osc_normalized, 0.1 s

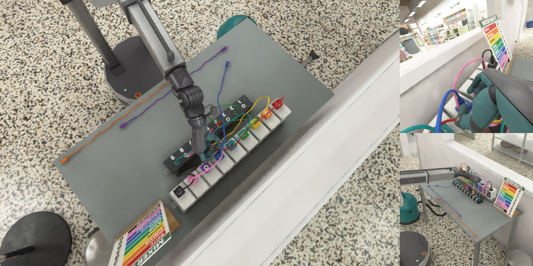R 945 -109 174, 70 36 -62, 40 -91 -8, 10, tips 17 27 104, 18 67 105, 6 36 87, -8 30 77, -18 32 69. Base. Camera 1008 -258 948, -20 18 -96, 61 79 2

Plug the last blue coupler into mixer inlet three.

[-0.076, -0.029, 0.129, -0.027, -0.004, 0.020, 0.83, 0.002, 0.010, -0.001, 0.000, 0.000, 0.000, 0.000, 0.000, 0.000, 0.000, 0.000, 0.000, 0.000, 0.000, 0.000, 0.000, 0.000, 0.000]
